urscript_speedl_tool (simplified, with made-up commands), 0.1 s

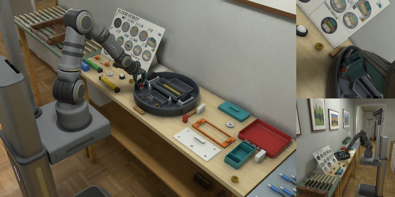R -36 871 1329, 4 100 -1, 72 -3 70, 16, tips 13 25 104, 18 54 105, 3 53 106. Base. Camera 922, 0 59 81, 100 -1 0

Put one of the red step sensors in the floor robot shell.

speedl(in_tool([0.000, -0.001, -0.012, 0.00, 0.00, 0.00]), a=5)
rq_move(198)
set_thumb([0.000, -0.011, 0.001])
set_index([0.000, 0.000, 0.000])
set_middle([0.000, 0.000, 0.000])
set_base([0.000, 0.000, 0.00])
